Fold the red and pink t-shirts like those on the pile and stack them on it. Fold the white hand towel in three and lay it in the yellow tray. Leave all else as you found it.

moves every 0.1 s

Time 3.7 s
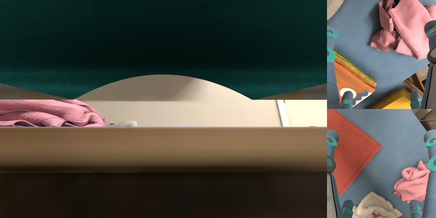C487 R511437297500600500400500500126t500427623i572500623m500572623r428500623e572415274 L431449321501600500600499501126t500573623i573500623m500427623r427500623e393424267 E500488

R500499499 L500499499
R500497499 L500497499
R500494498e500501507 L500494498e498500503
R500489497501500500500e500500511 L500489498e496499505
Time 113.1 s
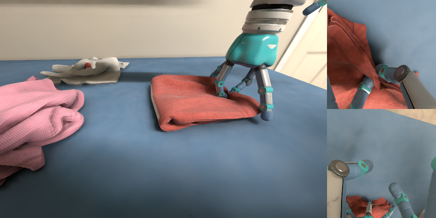C537 R599497318501600500458500409034t500476623i591500613m500524623r404500609e631444253 L540534311495600499598505520001t500498621i592500612m500484620r408500612e474467298 E509537

L500502499i495500504r505500504
Li494500504r506500504
Li494500504r506500504
Li494500504r506500504
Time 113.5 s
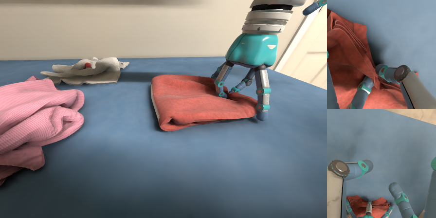C537 R599497318501600500458500409034t500476623i591500613m500524623r404500609e631444253 L540534311495600499598505520001t500498621i586500617m500484620r415500617e474467298 E509537

Li494500503r506500503
Li494500503r506500503
Li494500503r506500503
Li494500503r505500503
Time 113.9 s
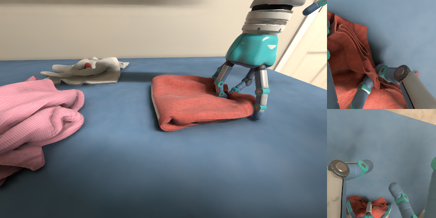C537 R599497318501600500458500409034t500476623i591500613m500524623r404500609e631444253 L540534311495600499598505520000t500498621i581500619m500484620r421500620e474467298 E509537

hold
Li495500503
hold
Li496500502
hold
Li497500501
Li496500502
L500502499
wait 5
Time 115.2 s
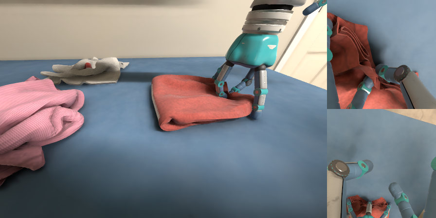C537 R599497318501600500458500409034t500476623i591500613m500524623r404500609e631444253 L540534311495600500598505520000t500498621i579500620m500484620r424500622e474467298 E509537

L500498499499500498500
L499494499500500497500
L498491499500500497500i497500501
L497487499500500497500
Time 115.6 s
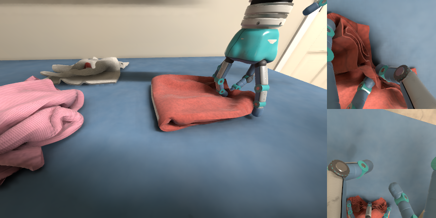C537 R599497318501600500458500409034t500476623i591500613m500524623r404500609e631443253 L540532310499600500598501520000t500498621i576500622m500485620r424500622e471466299 E509537

L497484498
L496483499500500499500
L495481498
L493479498
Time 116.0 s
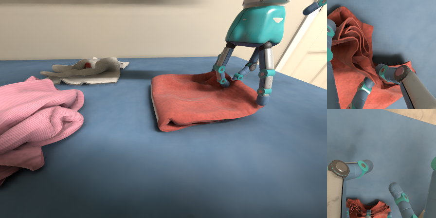C537 R599497318501600500458500409034t500476623i591500613m500524623r404500609e631443253 L538525310500600500598500520000t500498621i575500622m500485620r424500622e468461301 E509537

L492477498
L491476498
L490473497
L490473497
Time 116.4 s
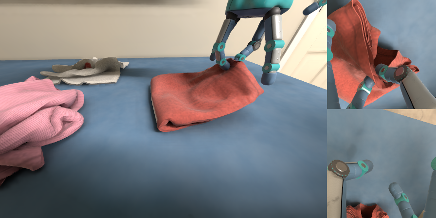C537 R599497318501600500458500409034t500476623i591500613m500524623r404500609e631443253 L534514309500600500598500520000t500498621i575500622m500485620r424500622e464455303 E509537

L493483498
L498493499
hold
hold
hold
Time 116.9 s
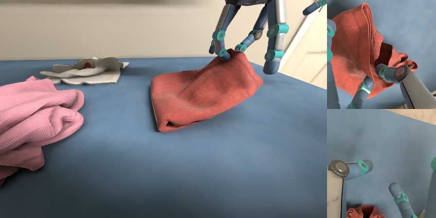C537 R599497318501600500458500409034t500476623i591500613m500524623r404500609e631443253 L533512309500600500598500520000t500498621i575500622m500485620r424500622e462453303 E509537

hold
hold
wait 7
L496491498
L492484498
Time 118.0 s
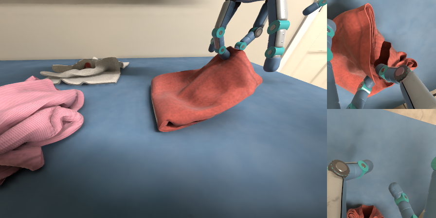C537 R599497318501600500458500409034t500476623i591500613m500524623r404500609e631443253 L532510309500600500598500520000t500498621i575500622m500485620r424500622e461452303 E509537

R499498499 L489480497
L489480497
L489480497
L488480497
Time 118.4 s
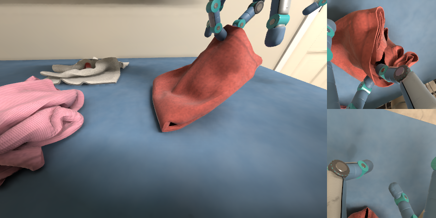C537 R599497318501600500458500409034t500476623i591500613m500524623r404500609e631443253 L527502308500600500598500520000t500498621i575500622m500485620r424500622e456448304 E509537

L487480497
L486480497
L486480497500501501500
L485480496500502501500
